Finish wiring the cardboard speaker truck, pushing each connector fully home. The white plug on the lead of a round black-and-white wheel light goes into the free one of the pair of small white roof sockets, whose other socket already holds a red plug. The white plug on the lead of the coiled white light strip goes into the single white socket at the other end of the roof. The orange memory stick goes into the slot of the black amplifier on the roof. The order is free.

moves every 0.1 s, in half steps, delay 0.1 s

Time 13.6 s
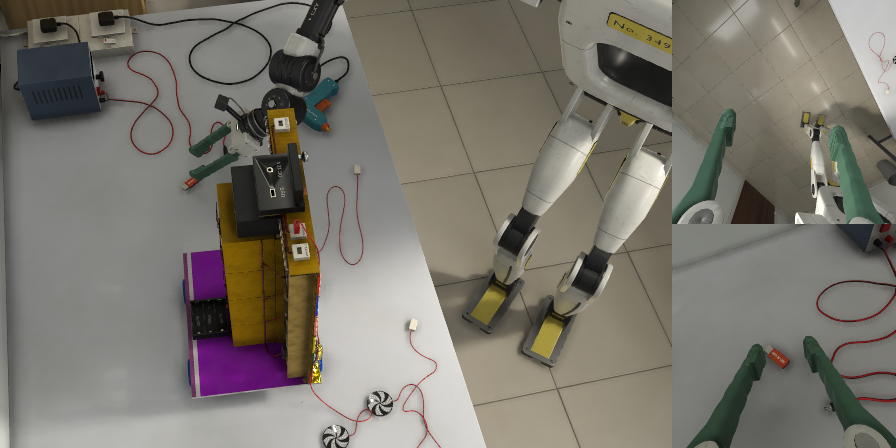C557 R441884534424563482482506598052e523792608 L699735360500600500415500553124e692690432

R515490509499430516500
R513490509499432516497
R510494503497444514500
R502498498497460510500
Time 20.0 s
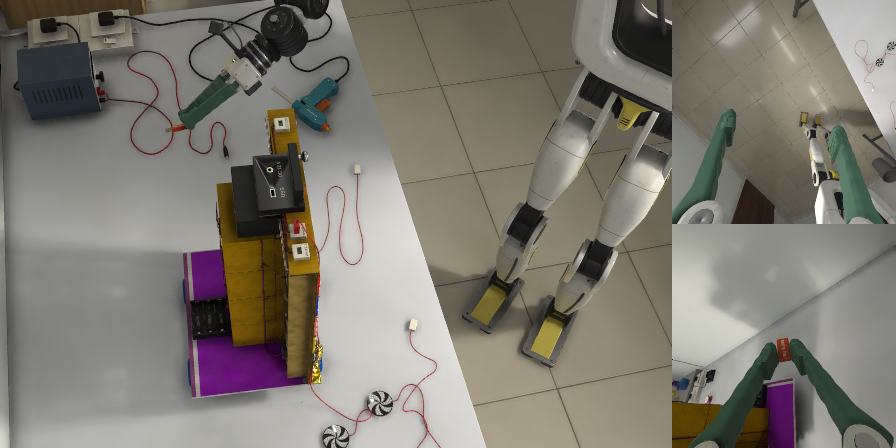C557 R443820513426544449481559579016e530758620 L701702363498600497415500553124e703665438

R508376456461552478500
R506376456459554480500
R506376456457552480500
R506376454455552480500
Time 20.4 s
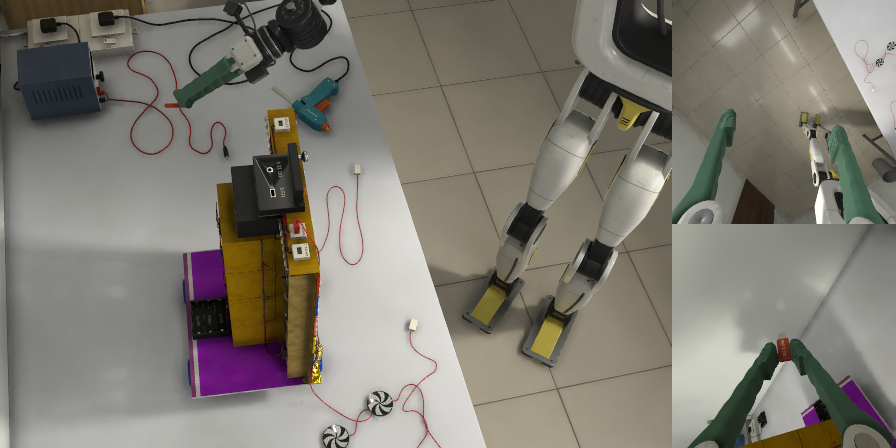C557 R445793504417544466519580557016e528762611 L701701363498600497415500553124e703665438

R507378452451552481500
R513384447447552481500
R521390437443550479500
R530396428439550475500
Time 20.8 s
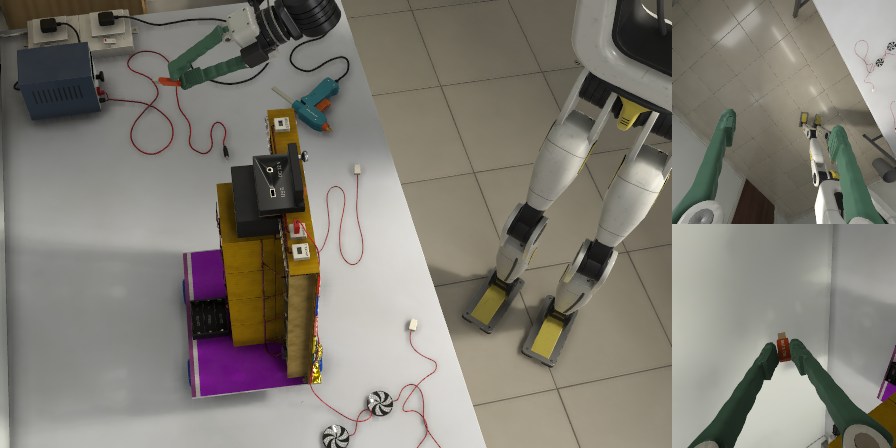C557 R447767493414547481546588511016e530775583 L701701363498600497415500553124e702665438

R544408420436550471500
R555422411436552469500
R565436404438554467500
R571446402440554465500
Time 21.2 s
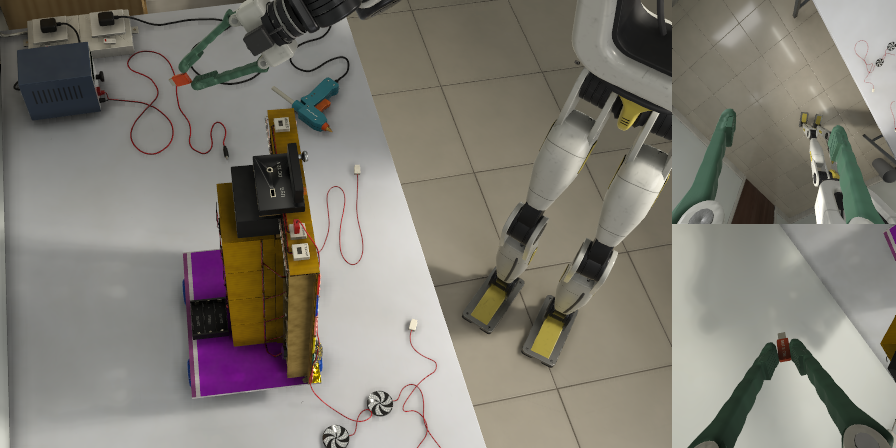C557 R457748476420559489556568452016e531766553 L701701363498600496415500553124e703665438

R579458402442554465500
R583468403446556465500
R583478405452556464500
R577486410460552464500
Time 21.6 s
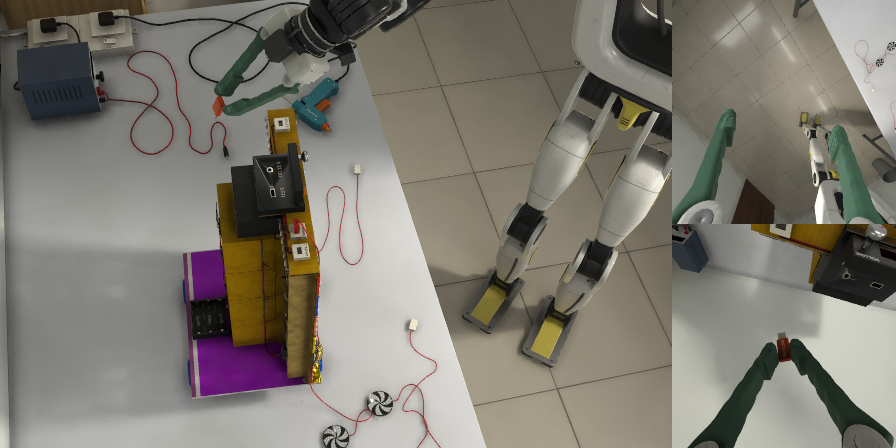C557 R474740455434575492539525411016e537749529 L701701363498600497415500553124e703665438

R562498421470540468500
R545508436483526473500
R526514453493512478500
R512512467497504484500
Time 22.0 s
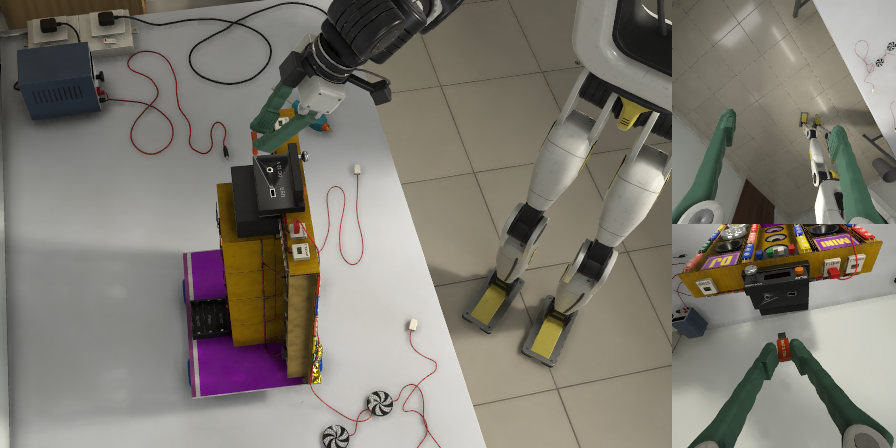C557 R486740439451587494516502401016e548733512 L701702363498600497415500553124e703665438

R503510482499500490500
R501508490
hold
R500502498498500500500
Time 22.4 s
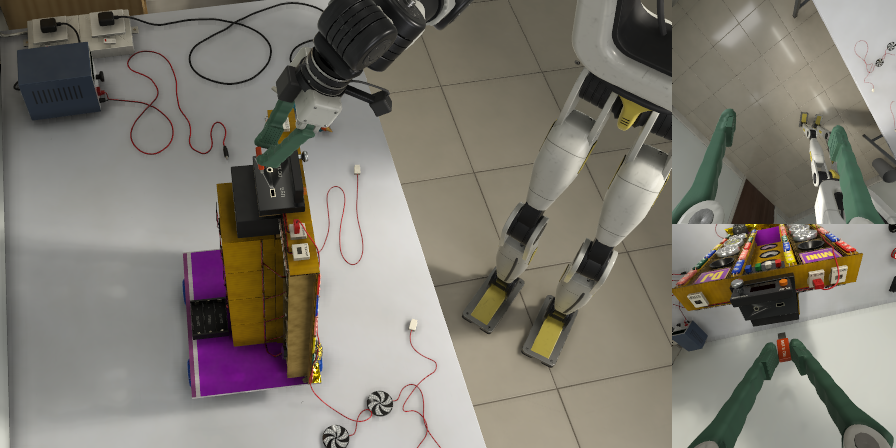C557 R487742435456590494515501401016e553726508 L701701363498600496415500553124e703665438

R498500500500500498500
hold
R500498500500500500500
hold
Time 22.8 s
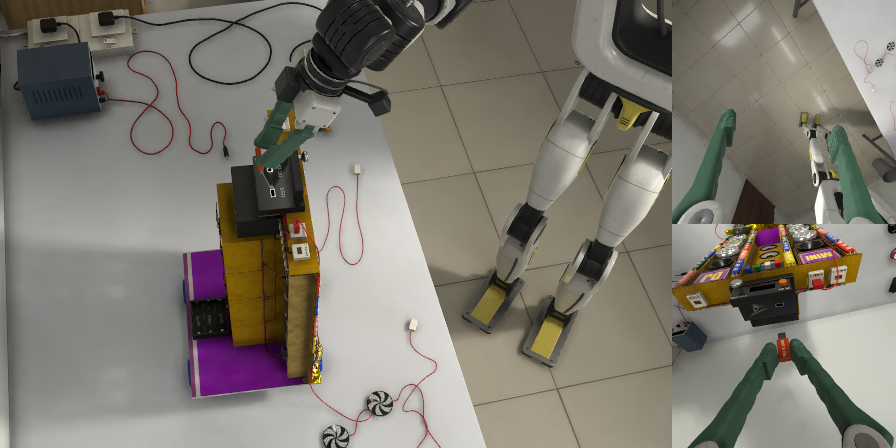C557 R487742435457590494515500401016e553725507 L701701363498600496415500553124e703665438

hold
R502508500496500498500
R508518502490500499500
R512528503490500499500
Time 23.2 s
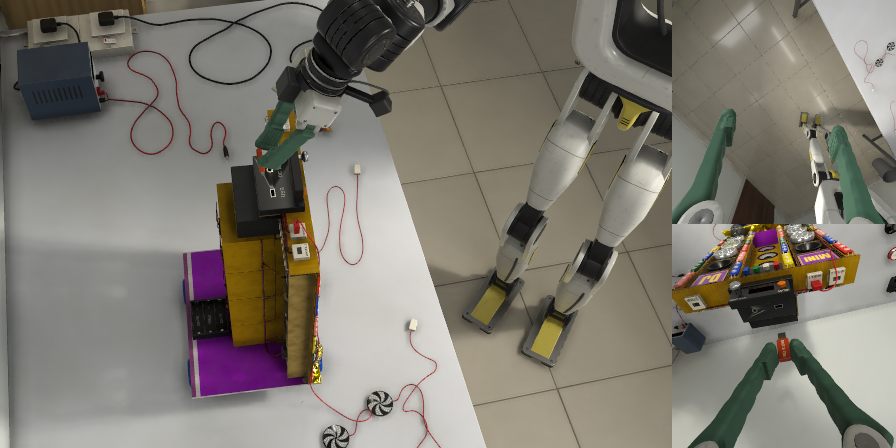C557 R488743435457590492515498401016e553727508 L701701363498600497415500553124e703665438

R516530505494500498500
R516528503496500498500
R516530503496500498500
R512528503
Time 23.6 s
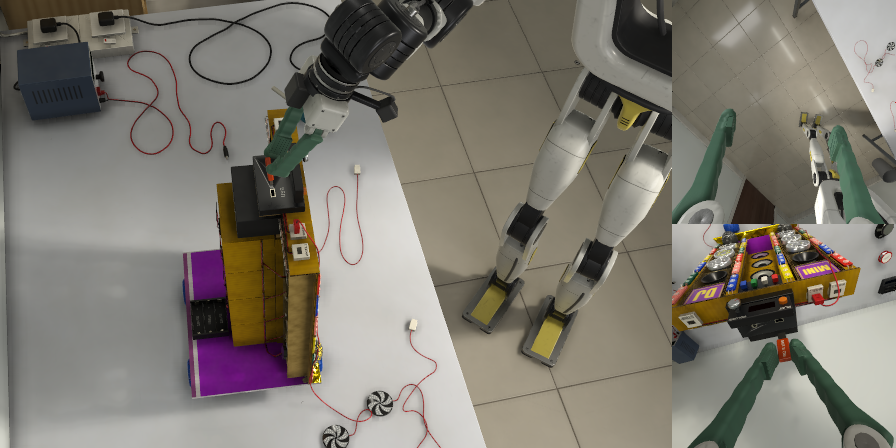C557 R491749436458590487515492401016e551739510 L701701363498600496415500553124e703665438

R506522502
R502516500
R502512500
R502506500
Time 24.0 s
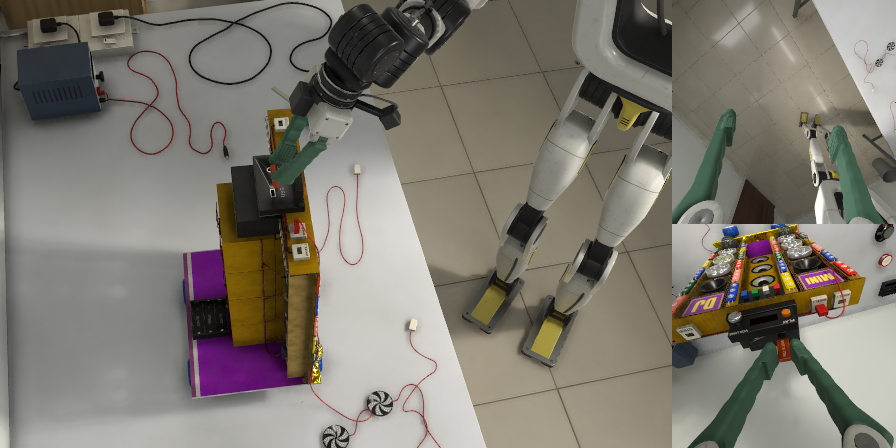C557 R492754436458590486515492401016e551744511 L701701363498600496415500553124e703665438

R500502500
hold
hold
R498504500
R496506498
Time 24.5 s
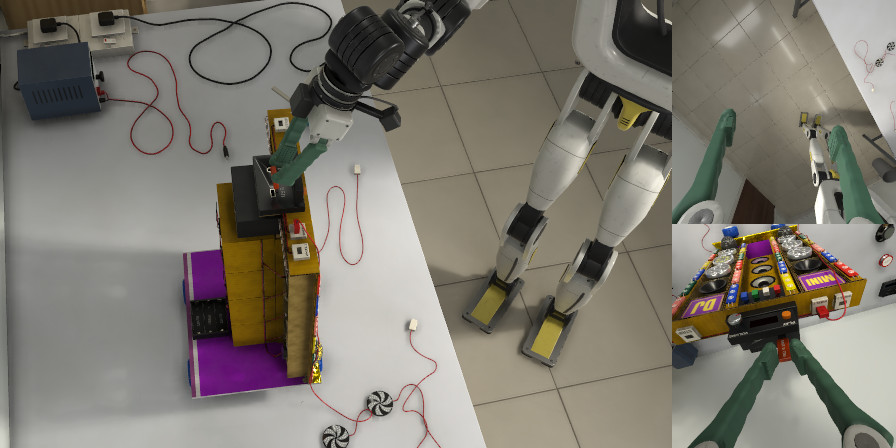C557 R492755436458590486515492401016e551745512 L701701363498600496415500553124e703665438

R496508498498502500500
R496506498
R496506500500500500500
R496504500
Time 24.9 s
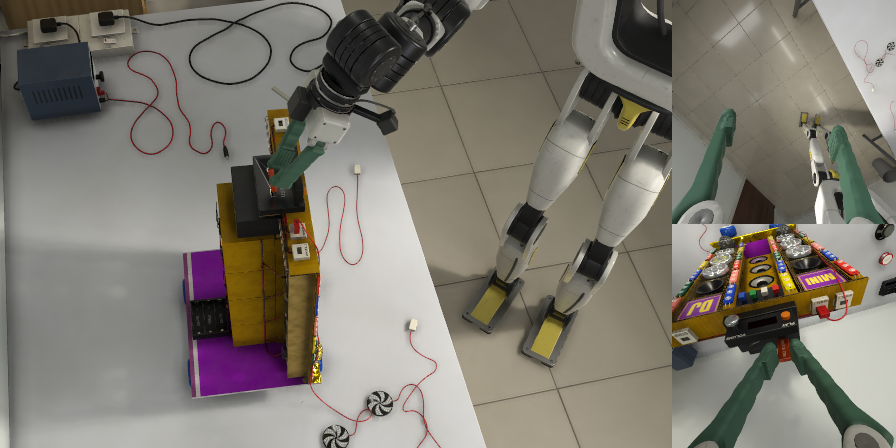C557 R491756436458590486514491401016e551746512 L701701363498600497415500553124e703665438

R496502500
R496502500
R498502500
R498504500500500502500
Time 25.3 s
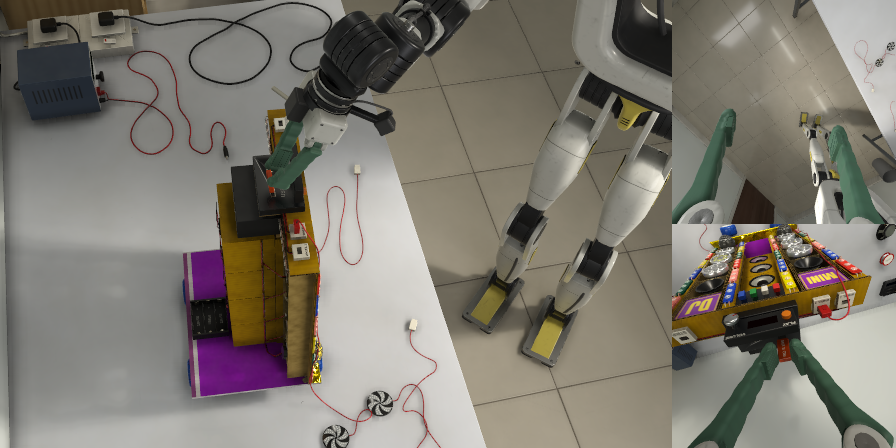C557 R491757436459590486515491401016e551745512 L701701363498600496415500553124e703665438

R500506500502500506500
R502506500504500508500
hold
hold
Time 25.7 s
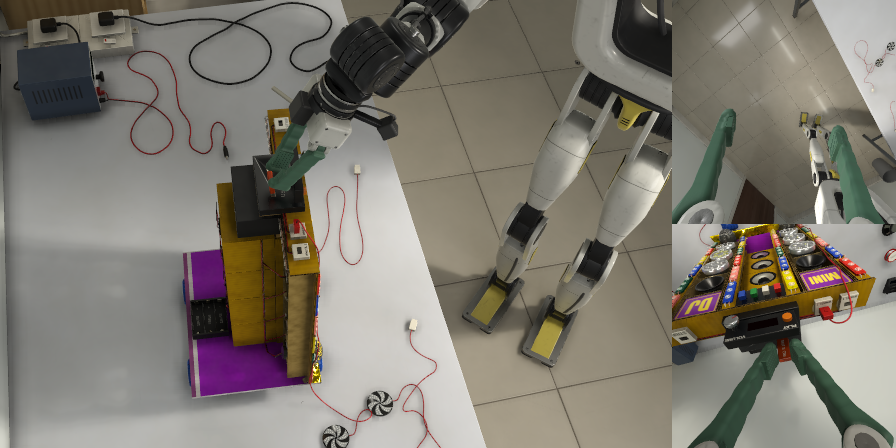C557 R491757436455588488515494401016e551747512 L701701363498600496415500553124e703665438

hold
R502506498502500502500
R502510498504500506500
R502512498504500506500
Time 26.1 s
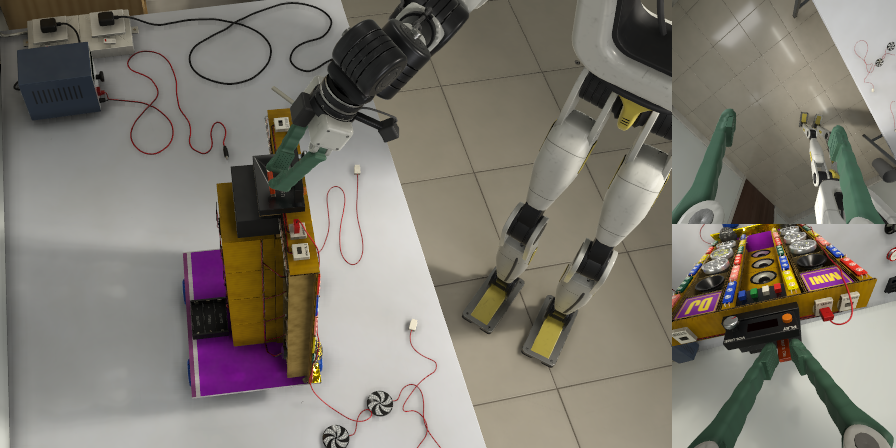C557 R491758436454588488515495401016e551747512 L701701363498600496415500553124e703665438

R502514500502500504500
R502516500500500502500
R500518500
R498514500
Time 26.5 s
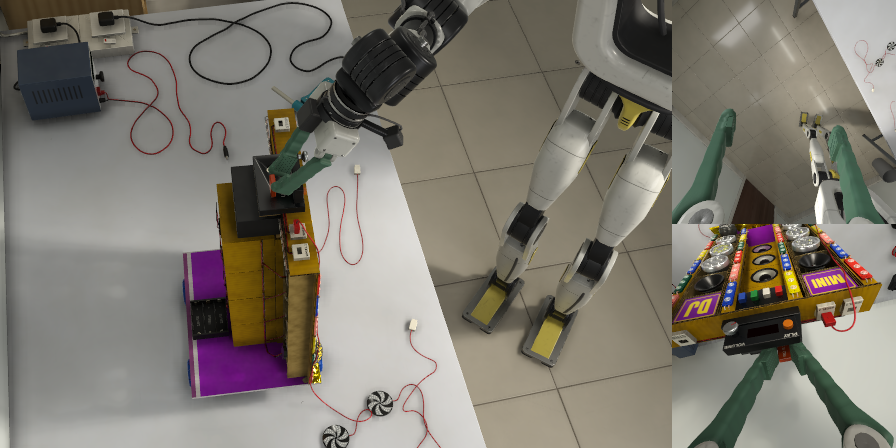C557 R492760435450586489515496401016e551749513 L701702363498600497415500553124e703665438

hold
hold
R498504500
R498498500
hold
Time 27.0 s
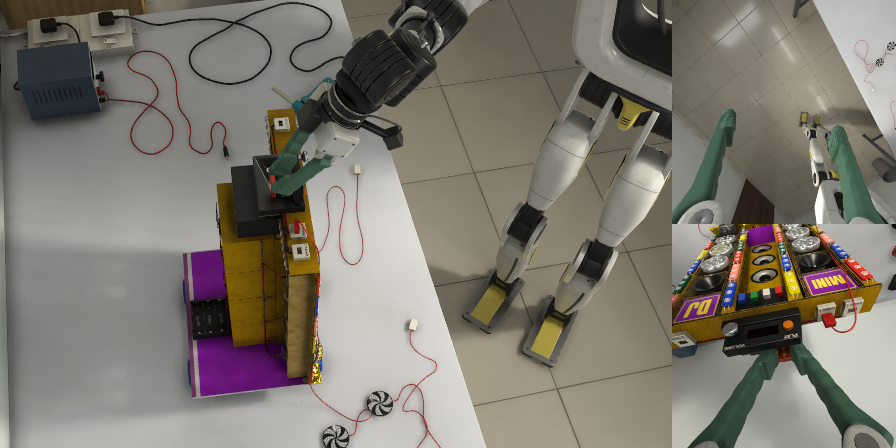C557 R492760435451586489515496401016e551749513 L701702363498600497415500553124e703665438

hold
hold
hold
R500500500500500502500
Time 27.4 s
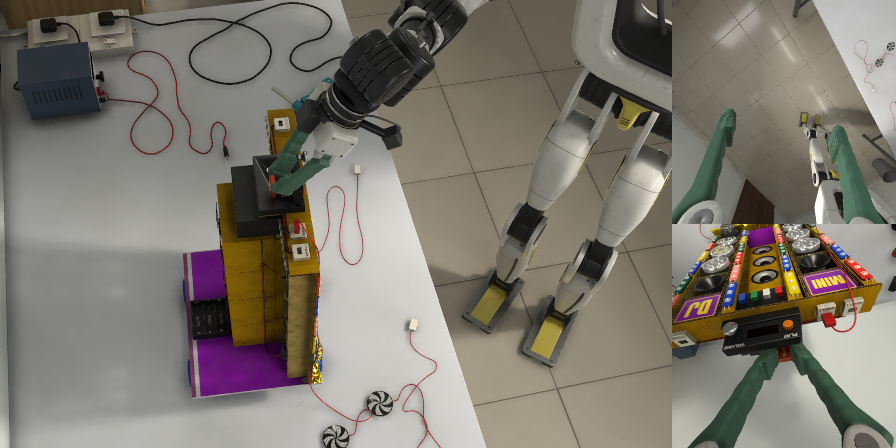C557 R492760435451587489515496401016e551749513 L701701363498600496415500553124e703665438

R500502500500500502510
R500502500500500500507
R498502500500500500500
hold
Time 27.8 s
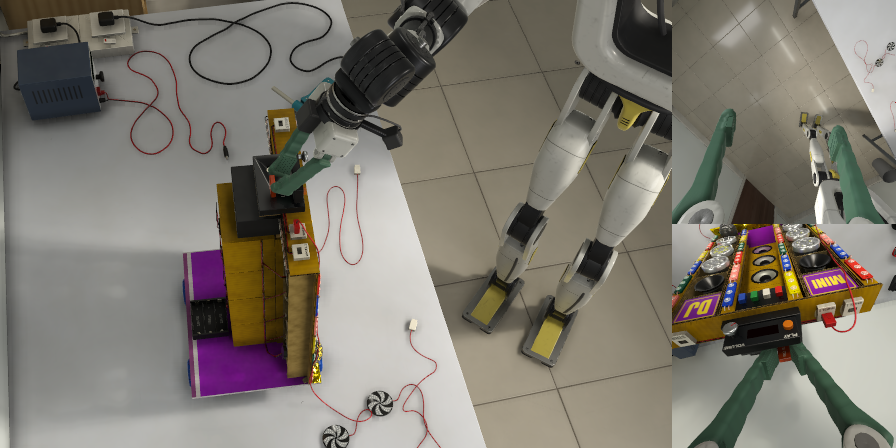C557 R492760435451586489515496401019e551749513 L701701363498600496415500553124e703665438

hold
hold
R502500502
R502496502
R500490500
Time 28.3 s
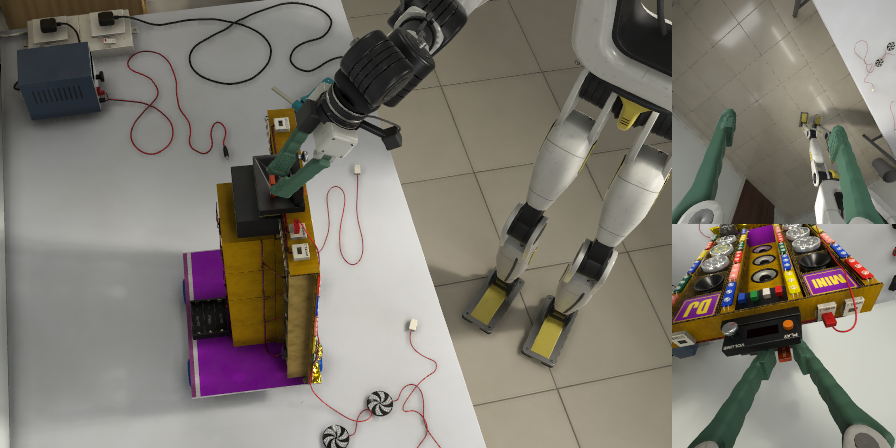C557 R492760435451586489515497401023e551749513 L701701363498600496415500553124e703665438

R498480498
R500476498
R506474496500496502500
R512470491500490506503
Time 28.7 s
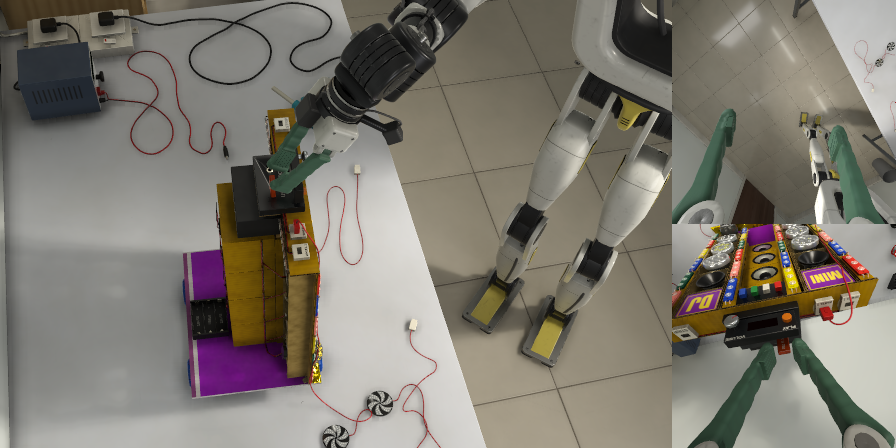C557 R491756435451586489515496401023e551746513 L701701363498600496415500553124e703665438

R523458479503476514500
R536446464503460524500
R547452449506442536500
R555466441508428544500
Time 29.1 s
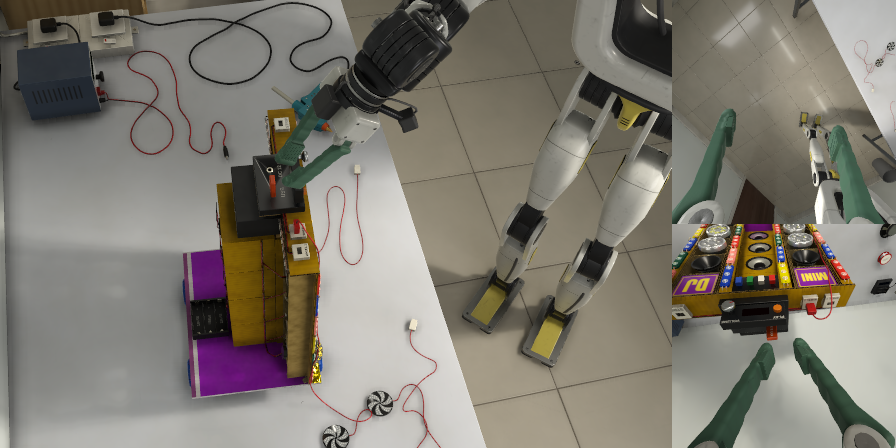C557 R496747431445581481532500405026e551747512 L701701363498600496415500553124e703665438

R563488445513424549500
R570510456517424555500
R573538472523428557503
R573560486527434557500
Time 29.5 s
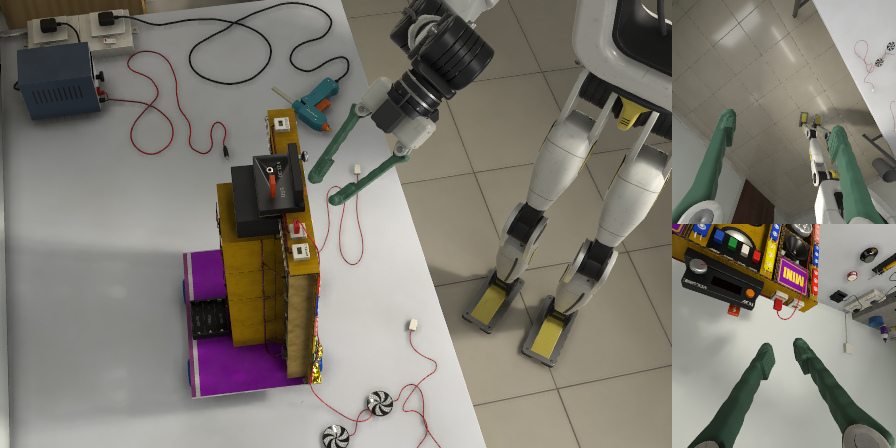C557 R510744420436562455572528437026e553761517 L701701363498600497415500553124e703665438

R570582502531440554500
R563596517535448552500
R554606529537456550500
R542612540538460546500
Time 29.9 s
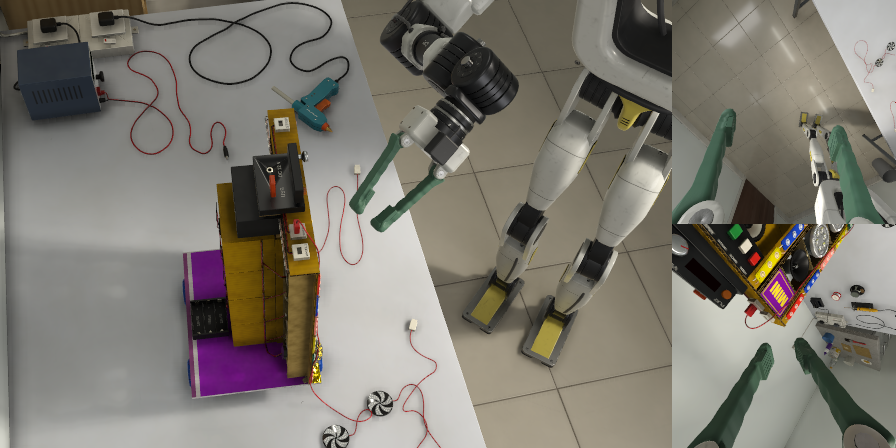C557 R525760419437548438570569481029e550777532 L701701363498600497415500553124e703665438

R533616548540464542500
R525614553542466540503
R515612559544466538500
R509610566546464536503
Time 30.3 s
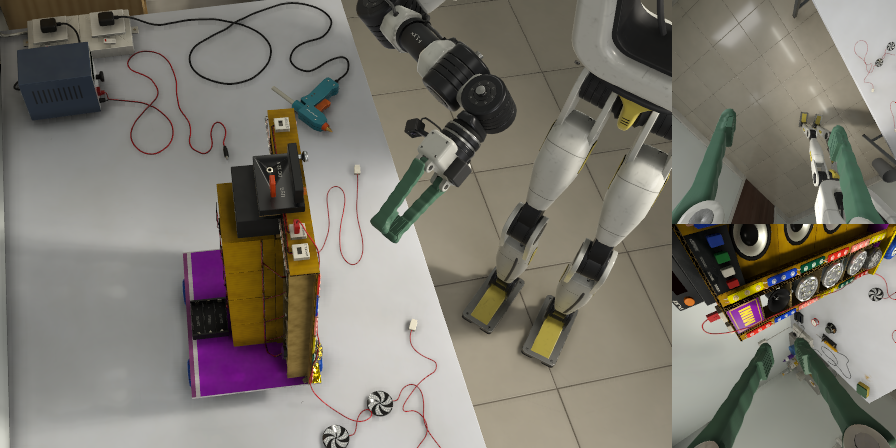C557 R534783429439545435543588521030e539777550 L701701363498600497415500553124e703665438

R502608570548460534500
R496604574548456532500
R490602583550452531500
R487598589552448529500
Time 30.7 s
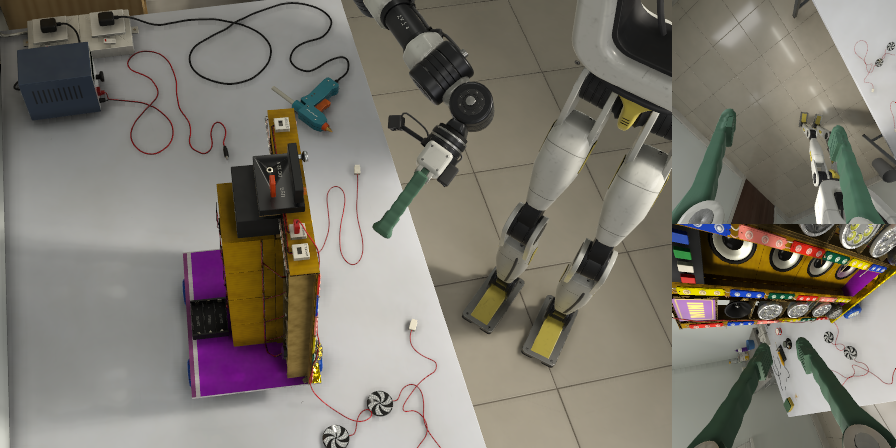C557 R535806444445552434508581558033e531773565 L701701363498600497415500553124e703665438

R483590593554442527500
R481586597554438527503
R481580601553436523500
R483576603555434521504
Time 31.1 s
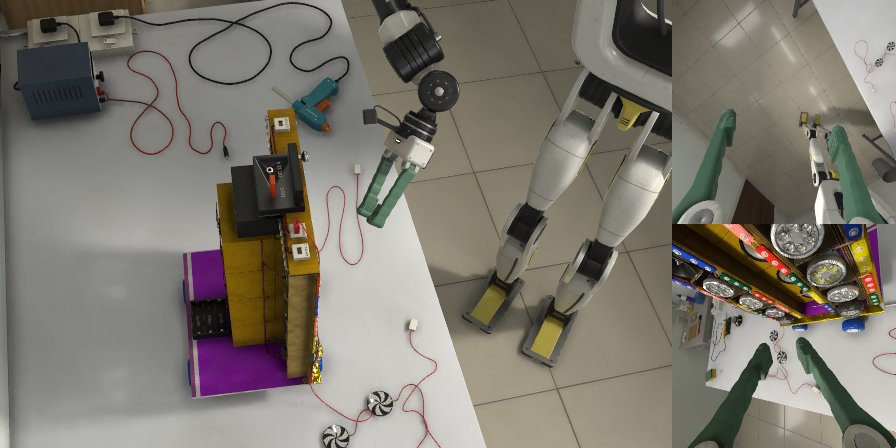C557 R531826464459566437462551577033e524764583 L701701363498600497415500553124e703665438

R486574607555434517500
R490574609555436513500
R494572608553440509500
R500572610552444505500
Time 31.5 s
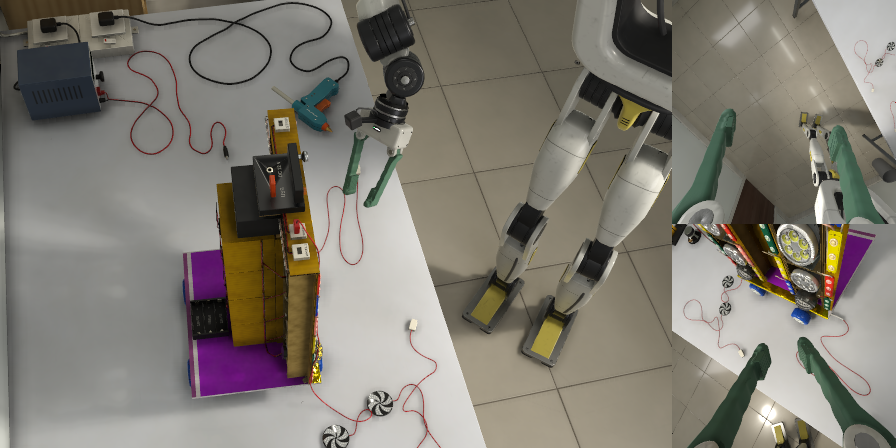C557 R529842487477584452422514561037e522755594 L701701363498600497415500553124e703665438

R504572610552448501500
R506570610552450497503e497498476
R510570610550454495500e498506468
R512568606548458491500
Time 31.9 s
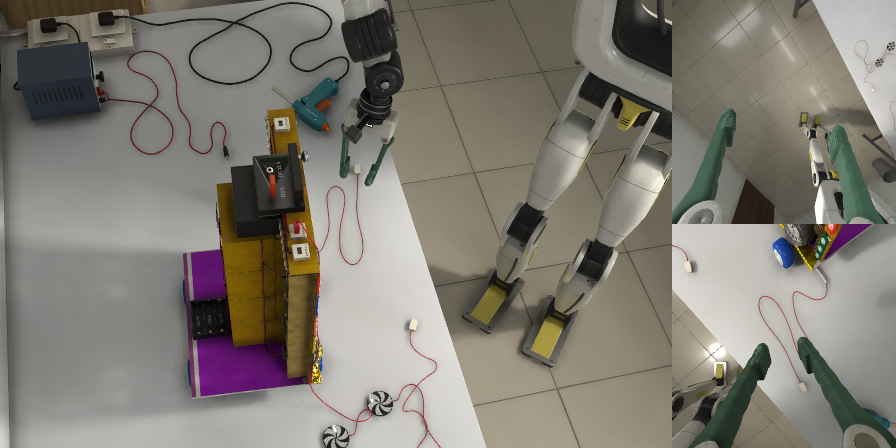C557 R529857511490597479404495526037e521754594 L701701363498600496415500553124e703665438

R513568597542464490500
R510566580534472490500
R507560558524482495500
R504550534514492497500
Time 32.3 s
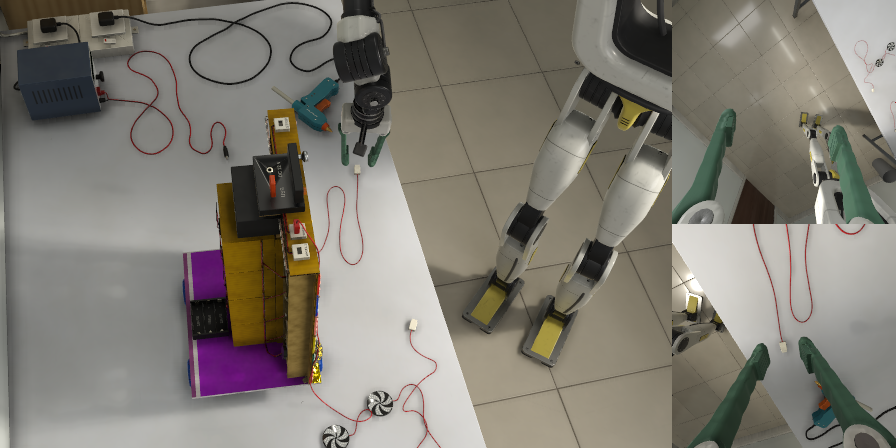C557 R532872532498600507400498498040e522758588 L701701363498600496415500553124e703665438

R501536516506496500500
R500522508502498500500
R500510502
hold
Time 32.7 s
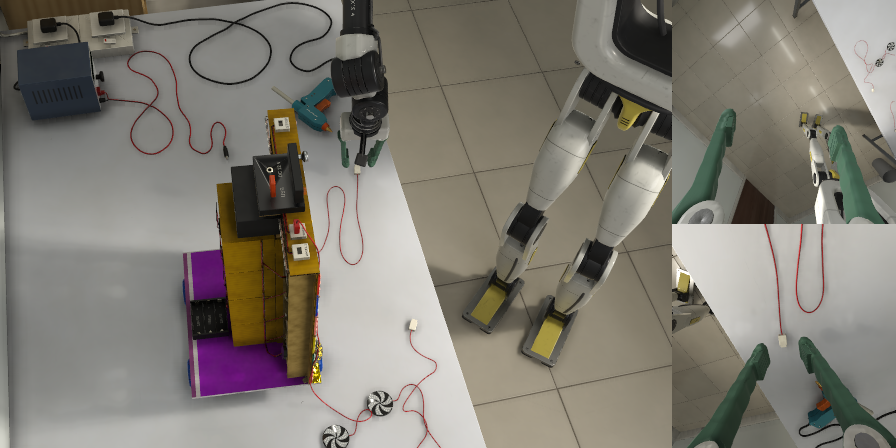C557 R532880537499599514400500493040e523762585 L701701363498600496415500553124e703665438

R500500500
hold
R500502500
R500516500500504500500
R502532502500508500497
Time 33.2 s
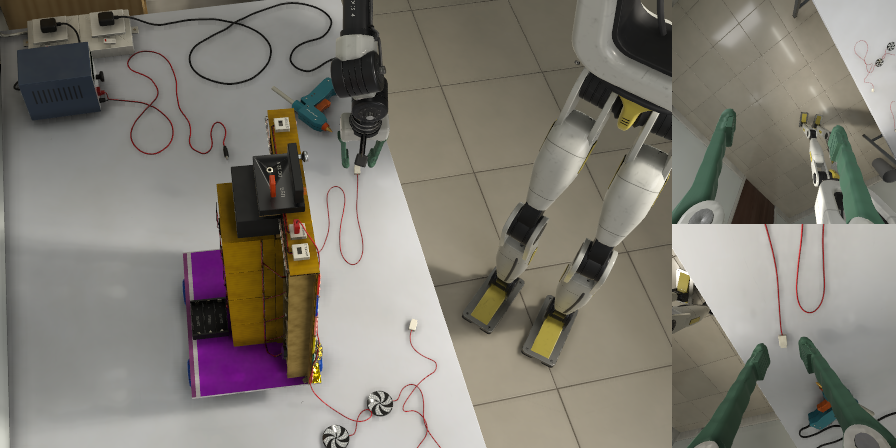C557 R532881538499599514400500493040e523762585 L701701363498600496415500553124e703665438

R504544506500510500500
R502546506500510500493
R502540504
R500532504500502500496
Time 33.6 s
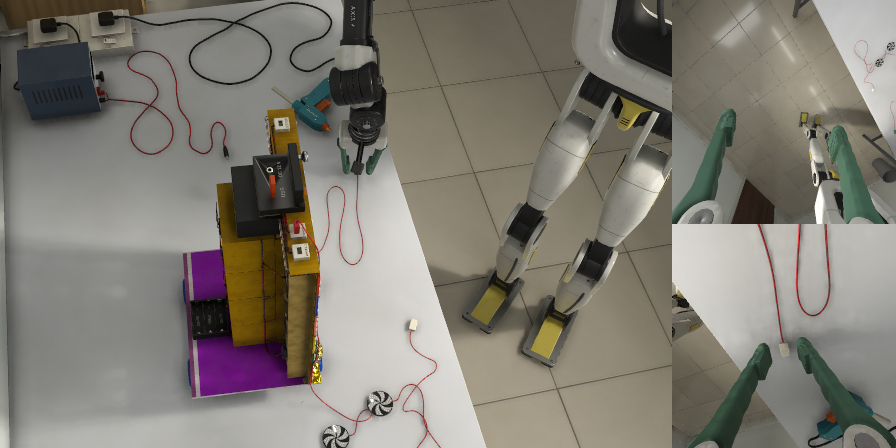C557 R533889538500599514400500500033e525767584 L701701363498600496415500553124e703665438

R500522504
R500512502
hold
R500502500
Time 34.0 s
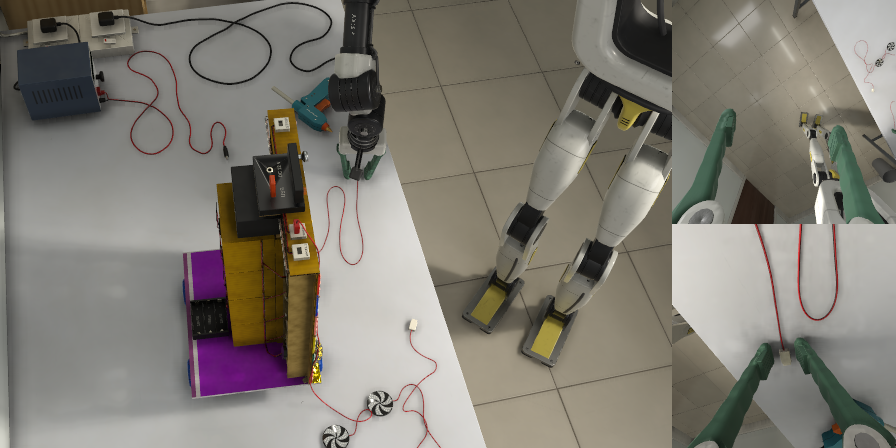C557 R533894539501599514400501500029e527769583 L701701363498600496415500553124e703665438

hold
hold
R500502500500500500470
hold
R500500500
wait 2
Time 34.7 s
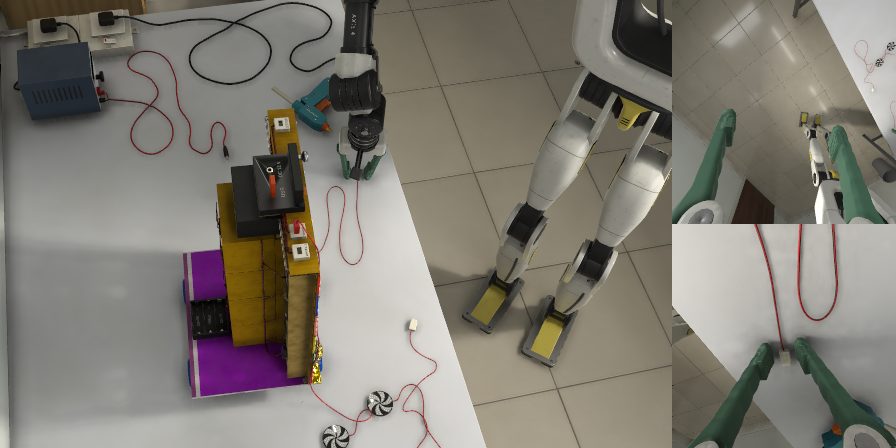C557 R533894539500599514400500500026e527769583 L701701363498600497415500553124e703665438

hold
hold
R500500500
hold
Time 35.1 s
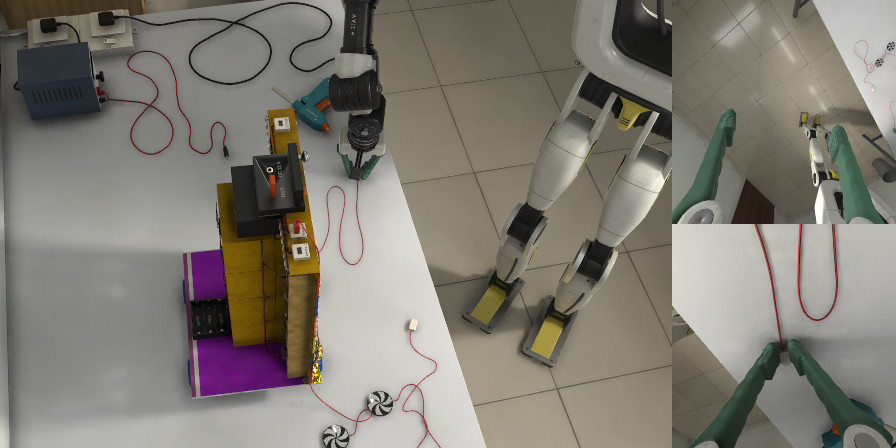C557 R533894539500599514400500500012e527769583 L701701363498600496415500553124e703665438

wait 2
Re504510508
Re511518513
Re513522515
Re513522515
Re513522515
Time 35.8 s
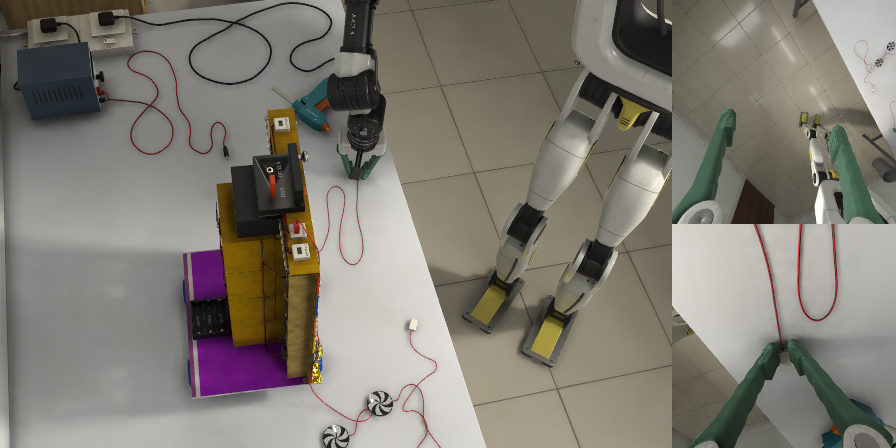C557 R533894539500599514400500501012e528772585 L701701363498600496415500553124e703665438

Re513522513
Re515522513
Re515522511
Re515522511
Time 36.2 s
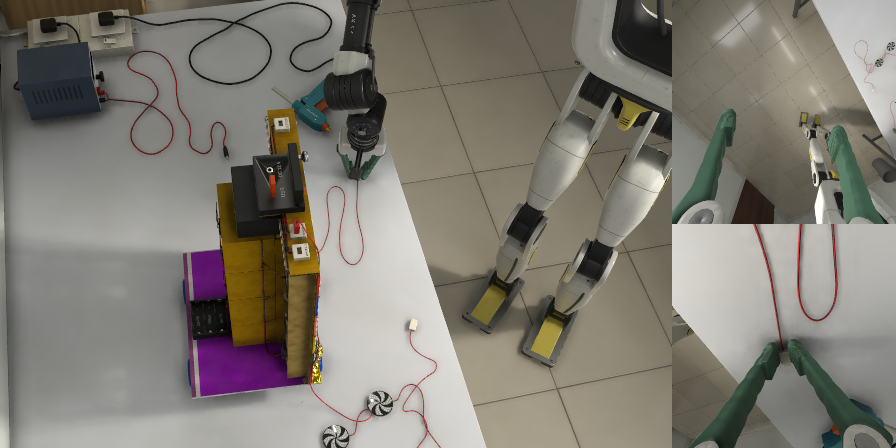C557 R533894539501599514400501500012e531777588 L701701363498600497415500553124e703665438

Re517524511
R500494500
R498478498498500502500
R496452494494502502500
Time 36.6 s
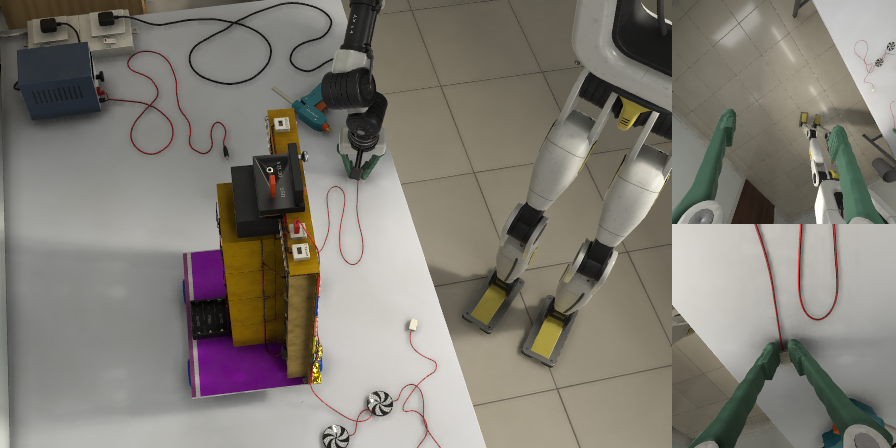C557 R533894539501599514400500500012e534781591 L701701363498600497415500553124e703665438

R495424488488504501500
R493400478480506503500e468434548
R488390469470510506500
R486384459462512508500
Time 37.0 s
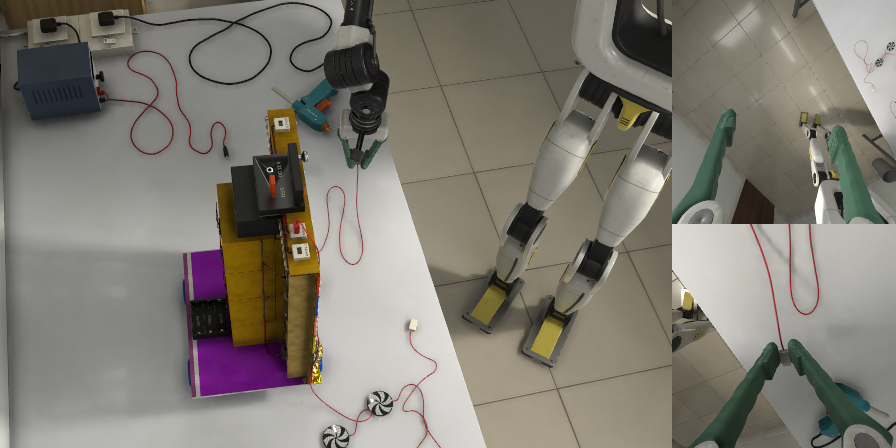C557 R532879536498600505400497503012e529772598 L701701363498600497415500553124e703665438

R487384451459510512500
R483386441459510520500
R478390433459508526500
R470392431460508532500
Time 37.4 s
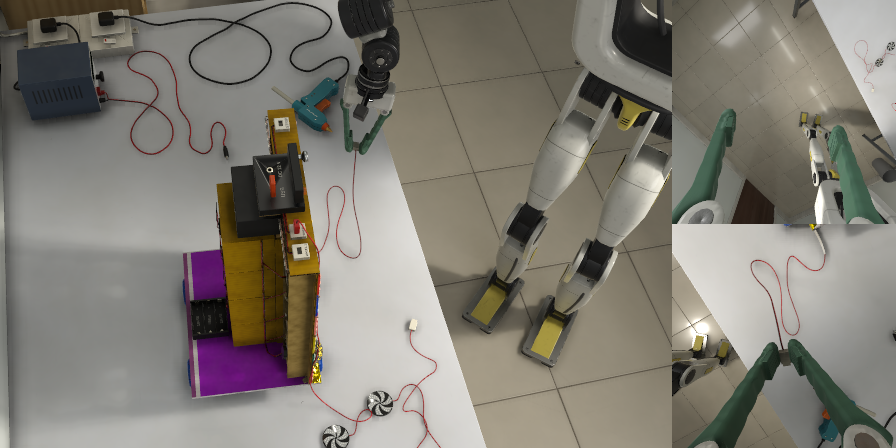C557 R528854526486596477401489513012e526756612 L701701363498600497415500553124e703665438

R460394434462510540500
R451394443466514544500
R442390455470518544500
R440386467472524542500
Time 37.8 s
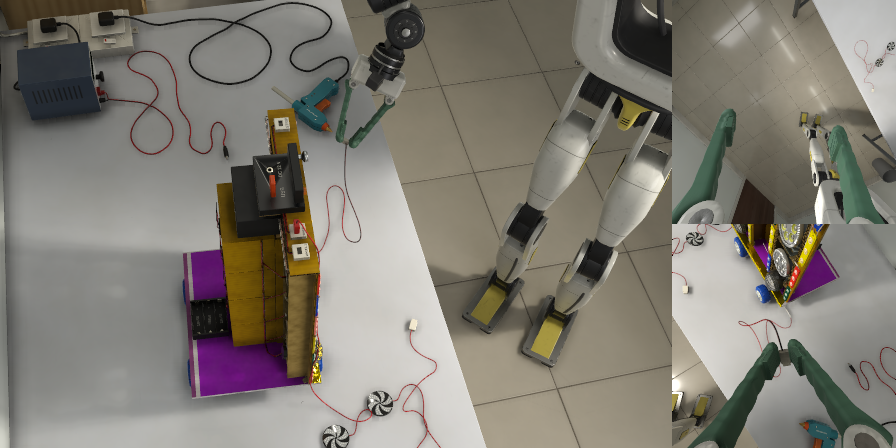C557 R520831512459580456409468526012e526750617 L701701363498600497415500553124e703665438

R441382477472528538500
R453402484478526529500
R472438491485516517500
R486464495493510510500
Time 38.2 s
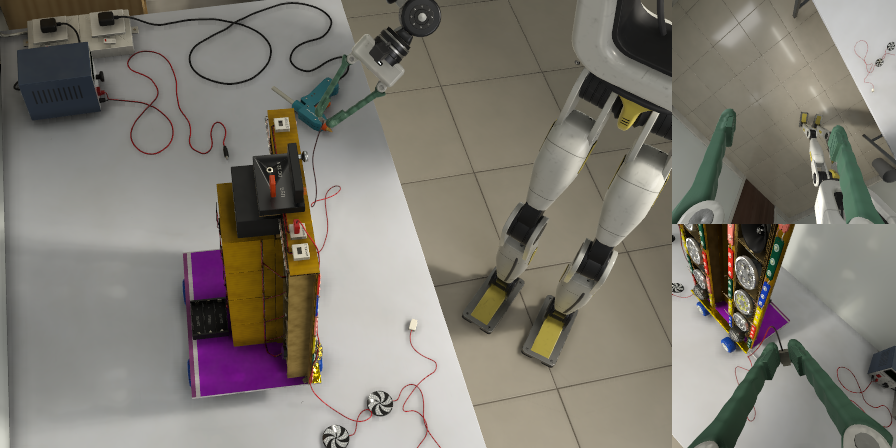C557 R509808507433557452426453548012e525750617 L701701363498600496415500553124e703665438

R490474499494506506500
R492476494494506506500e501520488
R492474494494506506500e511548489
R490478499494506504500e524562497
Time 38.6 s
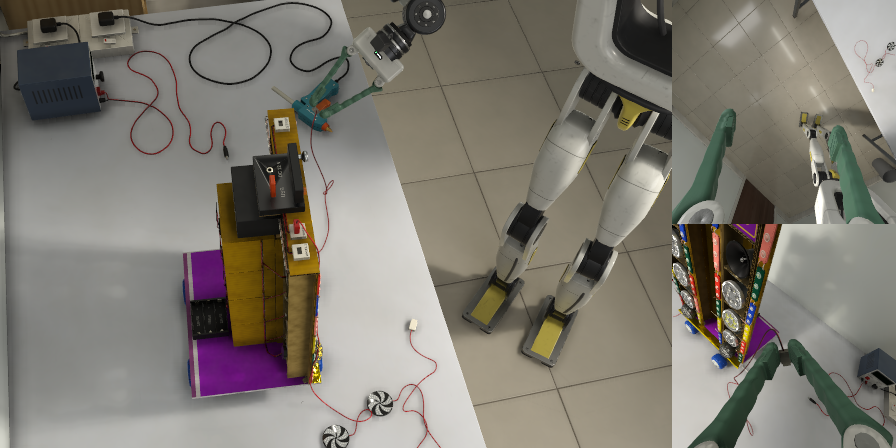C557 R506801506427550453431452555012e525752615 L701701363498600496415500553124e703665438

R488478503494508504500e520550503
R490476501494508506500e514532501
R490476499494508506500
R488464495492508508500
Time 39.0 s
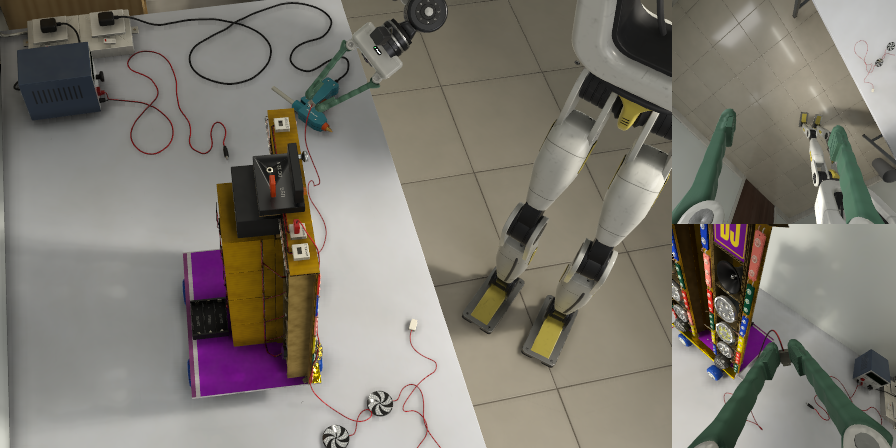C557 R504796506424546455436452560012e529762616 L701701363498600496415500553124e703665438

R477422489481516513500
R469388486471526516500
R469376482465530514500
R472376471463528512500
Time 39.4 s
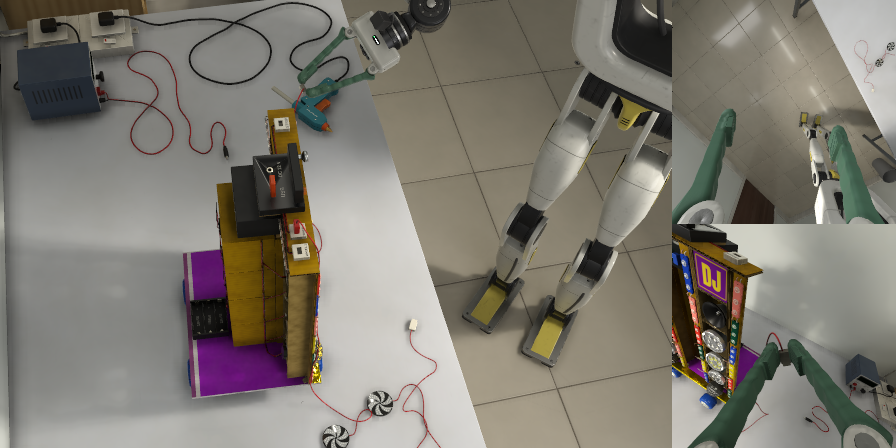C557 R499781504415534459447456573012e531768612 L701701363498600496415500553124e702665438

R476382455460526504500e491522396
R479400439458524494500
R486428423461522486500
R489456412467520484500
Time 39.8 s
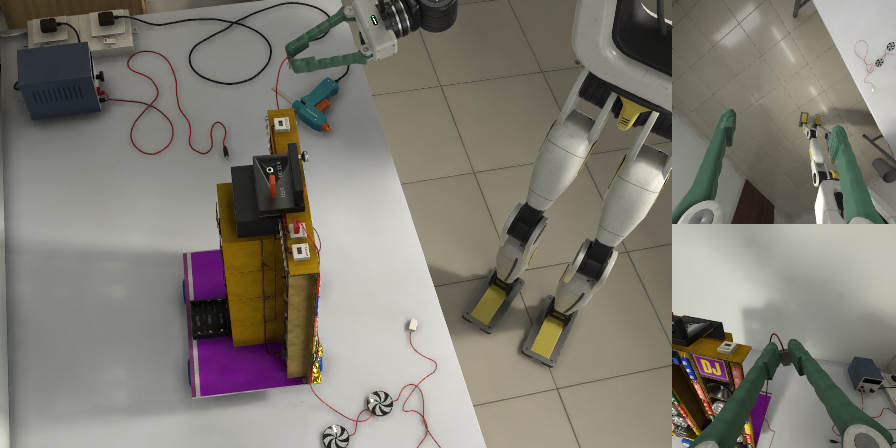C557 R493757495408523469464480591012e530775591 L701701363498600496415500553124e703665439

R491480412477518487500
R492496424488516493500
R495506440496514496500
R496506456498512498500
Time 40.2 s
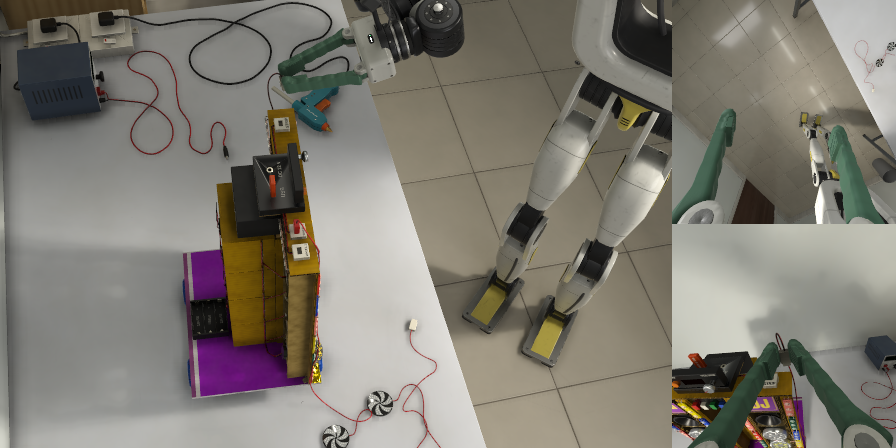C557 R491752478406527479478499597012e531773564 L701701363498600496415500553124e703665438

R497504472500508498500
R497502484500504500500
hold
hold
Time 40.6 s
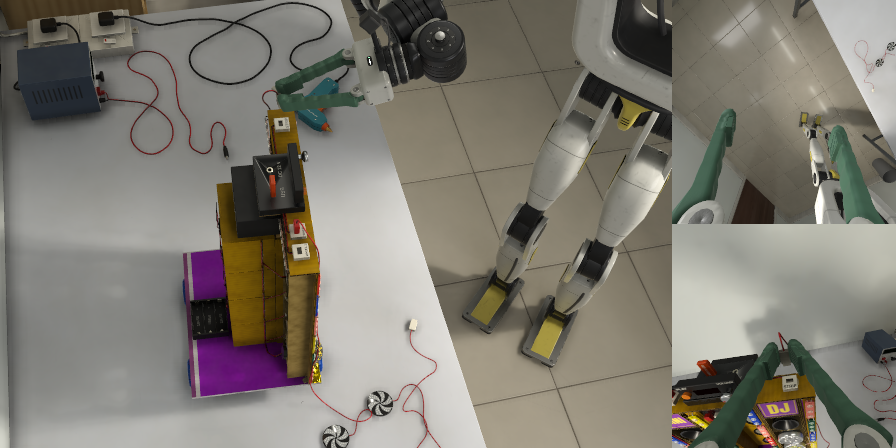C557 R490752470405528485485500599012e531769555 L701701363498600496415500553124e703665438

R500500500
hold
hold
hold
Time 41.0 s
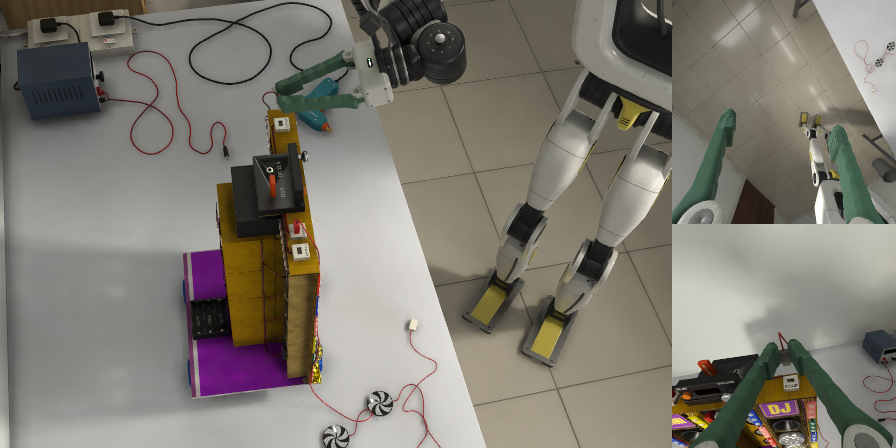C557 R490752470405527485484500599012e531768555 L701701363498600496415500553124e703665438

hold
hold
hold
hold
